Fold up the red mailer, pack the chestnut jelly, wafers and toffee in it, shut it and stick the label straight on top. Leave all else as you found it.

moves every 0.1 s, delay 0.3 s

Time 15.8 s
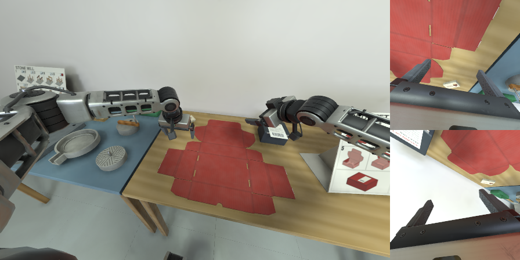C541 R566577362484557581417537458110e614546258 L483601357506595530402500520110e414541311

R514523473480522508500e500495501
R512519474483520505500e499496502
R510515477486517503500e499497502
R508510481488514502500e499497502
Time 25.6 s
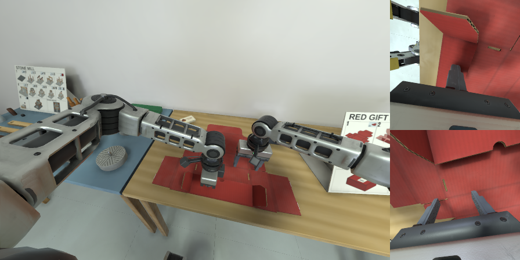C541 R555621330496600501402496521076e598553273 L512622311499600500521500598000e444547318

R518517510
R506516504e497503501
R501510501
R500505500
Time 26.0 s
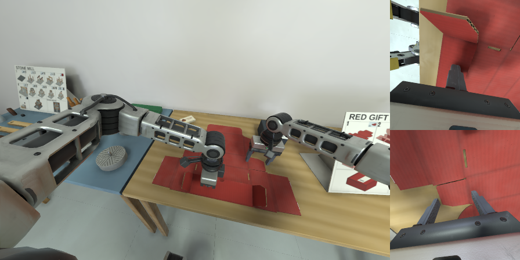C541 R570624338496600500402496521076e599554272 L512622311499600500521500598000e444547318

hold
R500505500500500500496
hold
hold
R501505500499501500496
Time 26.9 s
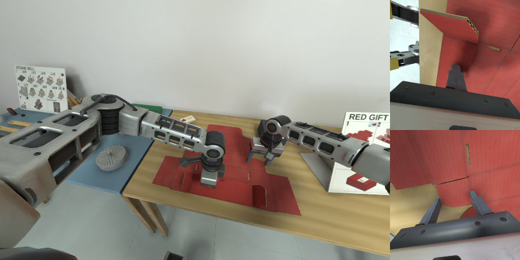C540 R570626338496600501402496521069e598554273 L512622311500600500521500598000e444547318

hold
R500505500499500500496
hold
R499505500500500500496
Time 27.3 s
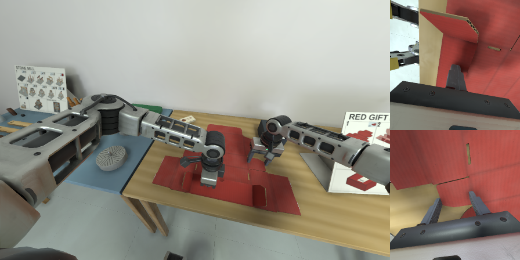C540 R570626338496600501402496521065e599554273 L512622311499600500521500598000e444547318

hold
R499505500500500500496
hold
R498505500499500500496
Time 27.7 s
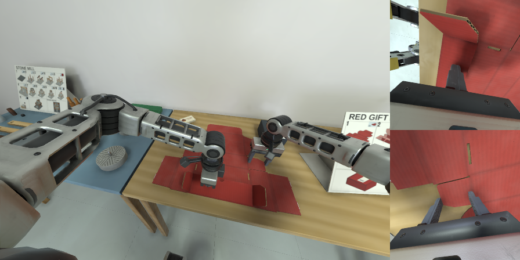C540 R571626338496600501402496521062e599554273 L512622311499600500521500598000e444547318

hold
hold
R498505500500500500500
hold
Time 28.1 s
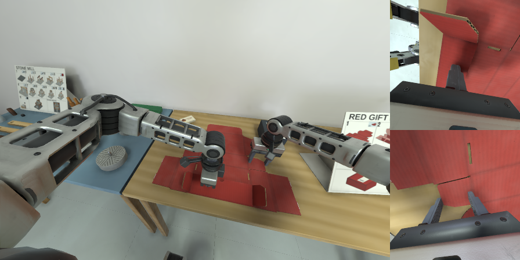C540 R571626338496600501402496521060e598554273 L512622311499600500521500598000e444547318

R498505500500500500506
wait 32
R497502500498500491500
R497499500496500482500
R496498500494500476500
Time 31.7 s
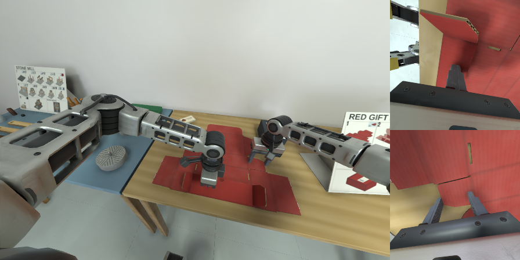C540 R571626338496600501402496521059e599554273 L512622311499600500521500598000e444547318

R496498500494500474500
R495498500494499473500
R494498501493499473500
R494500501494499475500
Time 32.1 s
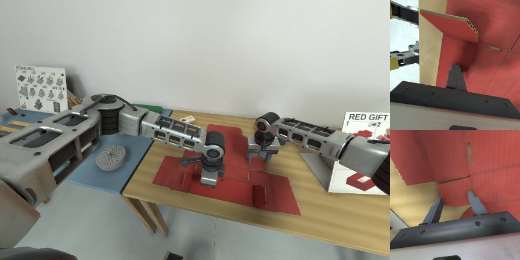C540 R571624338518598496404519521059e592552279 L512622311499600500521500598000e444547318

R494501501495499478500
R495503500496499483500
R497503500497499489506
R500500499499499497500
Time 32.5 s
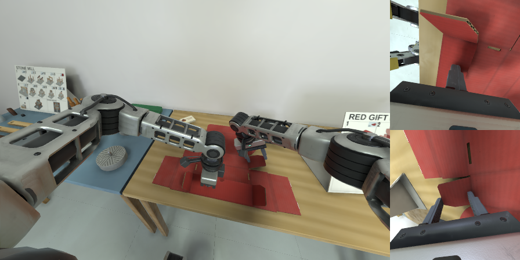C540 R569620339558580487422560518059e569552288 L512622311500600500521500598000e444547318

R503497499500500504515e513490500
R505502499503500517500
R506508499505500530500
R506511498503501539500
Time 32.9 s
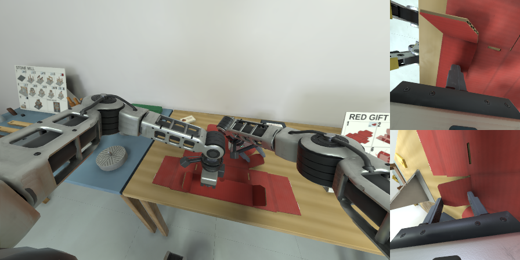C541 R568618338567572486429569516057e566552288 L512622311500600500521500598000e444547318

R504510498500503543500
R502506500497504544500
R501501501496506545500
R498497502496508543500
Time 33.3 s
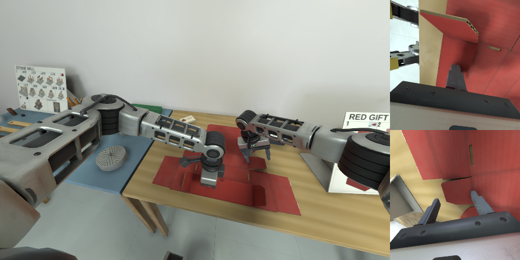C541 R570621338535593489409537518074e584550283 L512623311499600500521500598000e443547318

R495494503497508538500
R491495503499505524500
R489498502499502508496
R491495502498498494500
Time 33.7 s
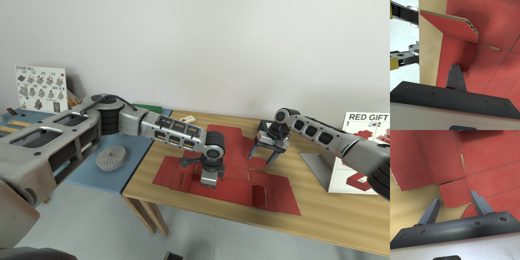C541 R570621338470594485407474527074e594556276 L512623311499600500521500598000e444547318

R491491503497495485496e492485511
R492491505496494480496e484482515
R491494506496495480496e477485518
R489498507496495482496
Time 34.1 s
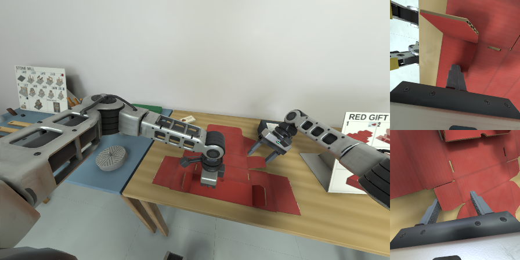C541 R567619338453587484414459531070e592558276 L512623311499600500521500598000e443547318

R490500507496495483496
R493500505497496488496
R497500502499498493496
R500501501500499497496
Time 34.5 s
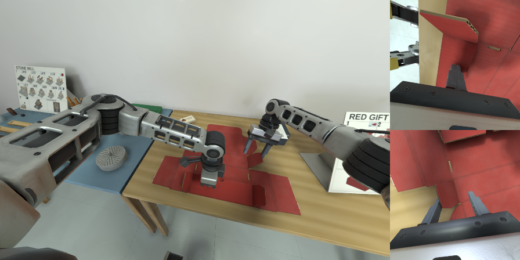C541 R562616341484596475403490524061e578550285 L512622311499600500521500598000e444547318

R501501501500500499496
R500501501500500500496
R500501501500500500496
R500501501500500500496
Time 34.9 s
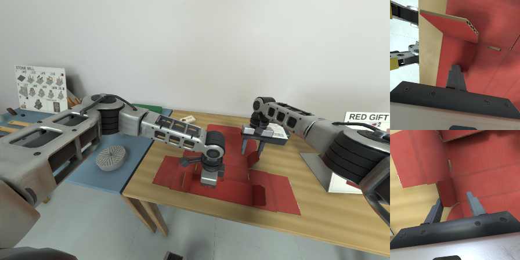C541 R561615342494596473402500521055e575550287 L512622311499600500521500598000e444547318

R500501500500500500496
R500501500500500500496
R500501500499500500496
R499501501499500500496
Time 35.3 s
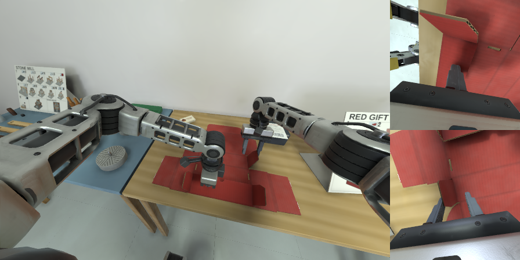C541 R561615342494596473402500521048e575550287 L512622311499600500521500598000e444547318

R499501501500500500496
R500501501500500500496
R501501500500500500496
R500501500500500500496
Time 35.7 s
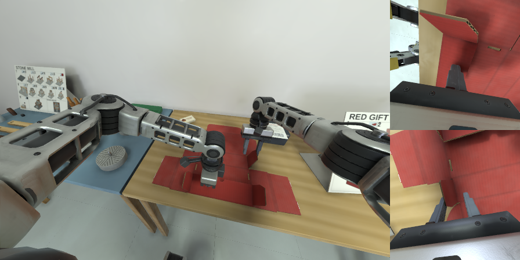C541 R561615342494596473402500521040e575550287 L512622311499600500521500598000e444547318

R501501501500500500496
R500501501500500500496
R500501501500500500496
R500501501500500500496
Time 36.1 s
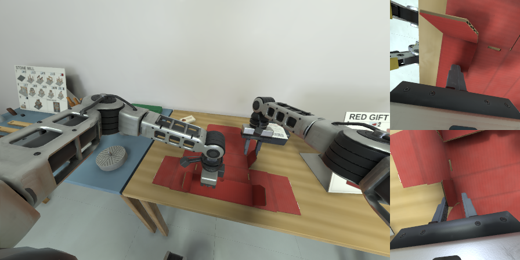C541 R561615342495596473402500521030e575550287 L512622311499600500521500598000e444547318

R500501501500500501496
R500501501499500501496
R500501500499500500496
R499501500500500500496
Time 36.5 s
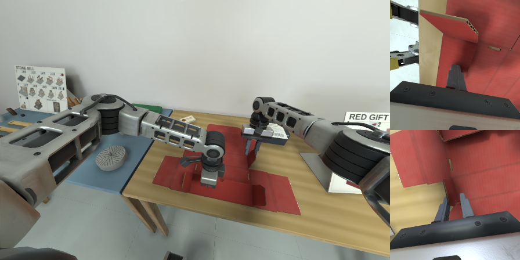C541 R561615342495596473402500521025e575550287 L512622311499600500521500598000e444547318

R501501500500500500496
R501501501500500500496
R500501501500500500496
R500501501500500500497
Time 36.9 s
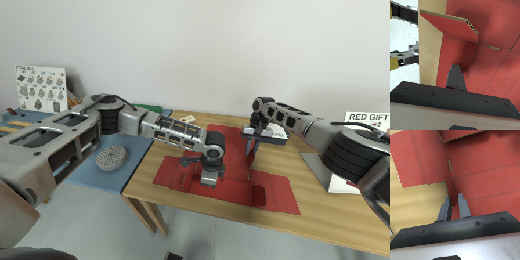C541 R561615342494596473402500521017e575550287 L512622311499600500521500598000e444547318

R500500501500500500497
hold
R500501501500500500497
hold
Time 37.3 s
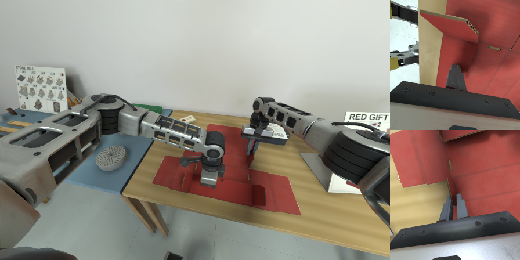C541 R561616342494596473402500521010e575550287 L512622311499600500521500598000e444547318

hold
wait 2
R499498497500500500505 L499509500
R498494492 L499512500
R496490484 L499512500
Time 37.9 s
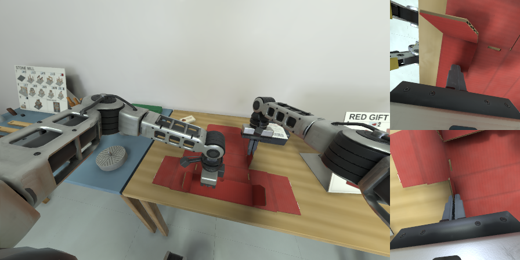C541 R561615342494596473402500521003e575550287 L512622311499600500521500598000e444547318

R495489477498500500505
R494491472
R492494470498499501500e527498485
R492499468e524499485
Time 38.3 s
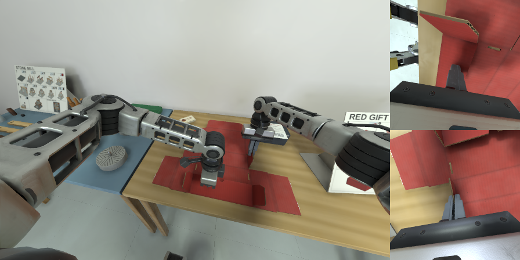C541 R560613339495597475402500522003e582549284 L512623311500600501521500598000e444547318

R492505469
R492510472
R493513475
R496511484
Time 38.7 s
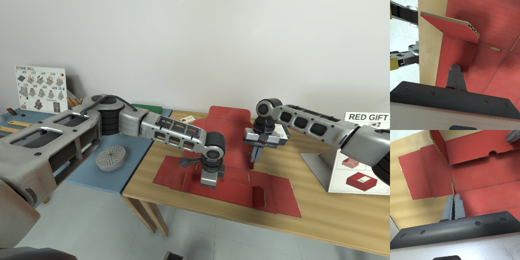C540 R558611326495597475402500522003e596549276 L512623311500600500522500598000e444547318

R498506493
hold
hold
hold
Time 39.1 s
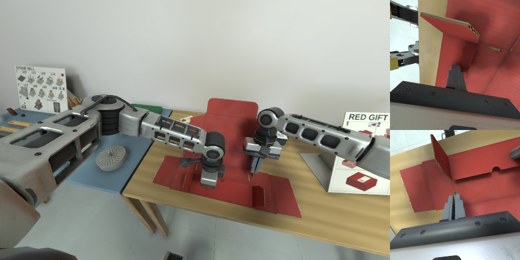C540 R556613318494597475403500522003e599551274 L512623311500600501522500598000e444547318

R499504498498499501490
R499504498500499500500
R499507496506499498500
R498511493513499497500
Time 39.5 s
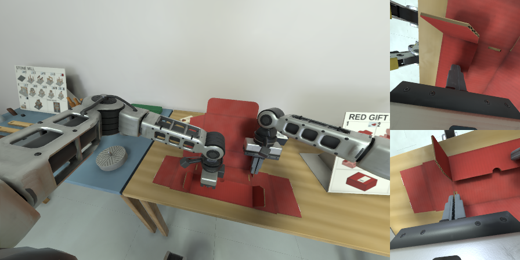C540 R556613318494596474402500522003e599551274 L512623311500600501522500598000e444547318

R498514492519499495500
R498517492522499494500
R498518493524499494500
R498519494522499494500e511507485
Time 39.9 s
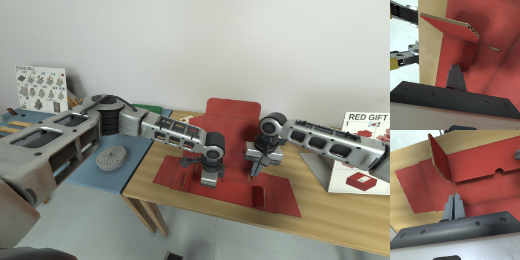C540 R555615316498599489403500522003e603551270 L512623311500600501522499598000e444547318

R499517496513499497500e504505493
R499514499e500505499 Le501501499
hold
R500512499
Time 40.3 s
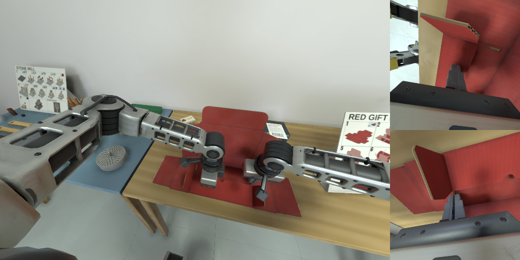C540 R554621314507597525403501523003e610553262 L512623311500600501521499598000e444547318

hold
hold
L499500498499501500500
L498488494500502500500
L497482488505502499500
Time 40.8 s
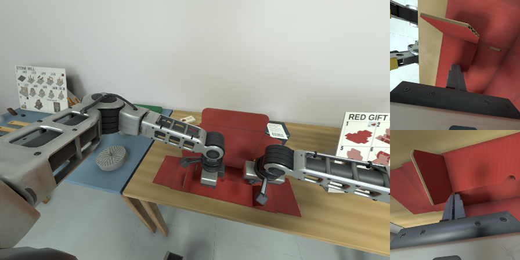C540 R555621314507596527403500523003e611553261 L512623312500600501521499598000e444546318

L496482482511501498500
L495487479514500497500
L493493477511500497500
L482500474500500500500
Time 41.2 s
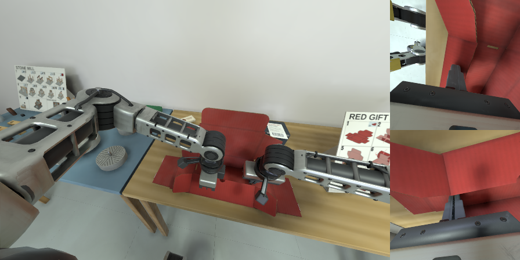C540 R555621313507596527403500523003e611553261 L511616306502600510524490597000e443542318

L469506473489498503500
L456515479487486502500e460508494
L451522490492473500500
L457521505499466500500
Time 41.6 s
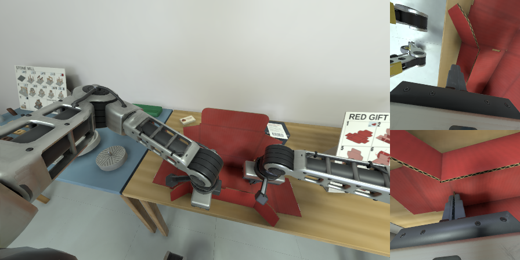C540 R554621313507596527403500523003e610553261 L505614296503599515523485596000e441541318

L466516517505465500500
L476510527511466496500
L485505534513466490500
L496502537505467485500
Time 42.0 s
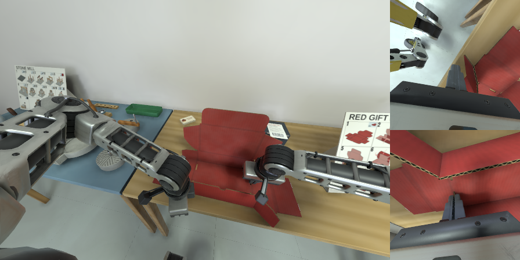C540 R555621313507596527403500523003e611553261 L484623296499600510476490597000e420547313

L506501537494468483500e476499487
L517499535486467489500e502496502
R499512499 L528495530481467498500
L537490518485467505500
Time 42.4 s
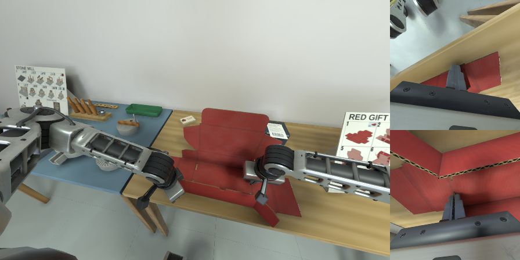C540 R555621313507596526403500523003e611553261 L482624310510598517431495572000e407549307

L540489506492468509500
L537492494497480507500
L532495486
L524499480
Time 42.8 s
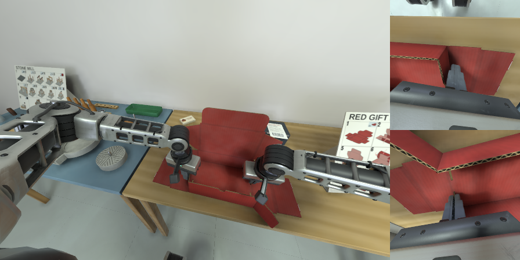C541 R555621313507596526403501523003e610553261 L493621318504600501406503535000e418549312

L517501479e517500503
L510502484e511499502
L504501493e504501500
L494501509
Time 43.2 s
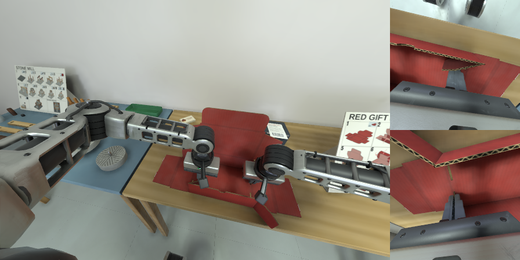C540 R554621313507596526403501523003e610553261 L506619311500600500403500524000e434550316

L485500524
L474500527
L466500522500500498500e463493493
L459501519499500488500e439492482
